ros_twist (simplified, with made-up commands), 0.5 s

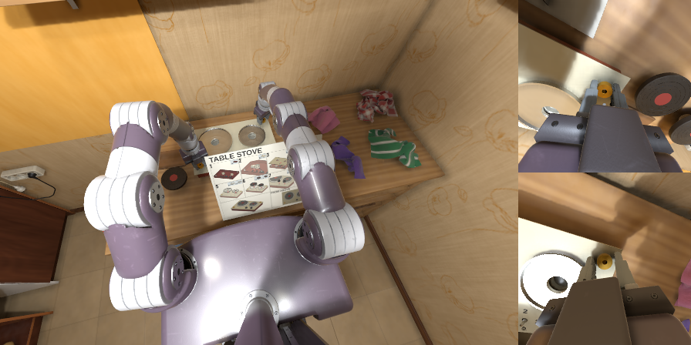R 691 -200 76, 26 0 -97, 47 -87 13, 37. L 501 133 70, 0 0 -100, -28 96 0, 27. Base. Camera 8 -15 827, 46 -11 -88, -23 -97 0

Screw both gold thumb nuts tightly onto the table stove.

right_twist: {linear: {x: 0.000, y: 0.000, z: -0.001}, angular: {x: 0.11, y: 0.00, z: -0.36}}
right_gripper: {position: 0.016}
left_twist: {linear: {x: 0.000, y: 0.000, z: 0.000}, angular: {x: 0.00, y: 0.00, z: 0.00}}
left_gripper: {position: 0.016}
cmd_vel: {linear: {x: 0.000, y: 0.000}, angular: {z: 0.000}}
